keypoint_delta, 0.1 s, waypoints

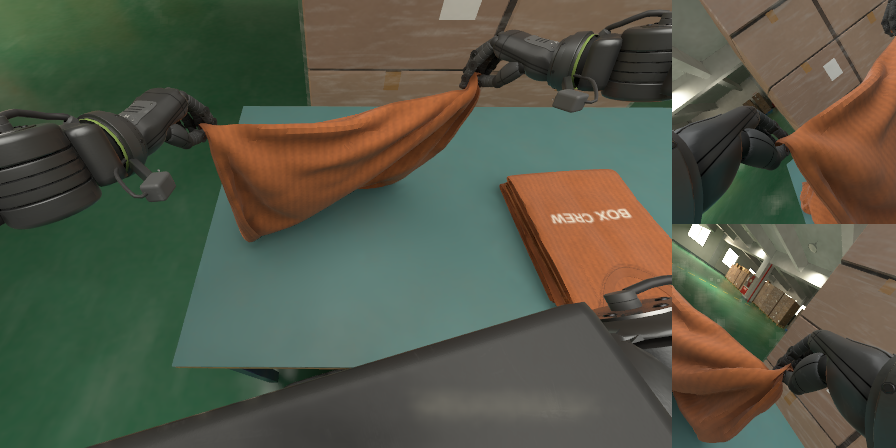R 212 274 431, -39 86 33, -50 -50 71, 0, tips 7 44 100, 19 44 105, 2 50 107, -10 40 103, -23 42 92. L -180 280 320, 22 86 47, -15 50 -85, 0, tips 13 -44 100, 18 -52 106, 2 -44 104, -11 -42 103, -23 -43 92. Base. Head -15 58. Camera 594, 0 85 53, 100 0 0

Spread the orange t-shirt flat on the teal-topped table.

R491424510470474529469461530t510524484i497483491m502486492r500501500l500501500 L467419512516472542515465537t504478485i498523490m501508496r500499500l500499500 E501497
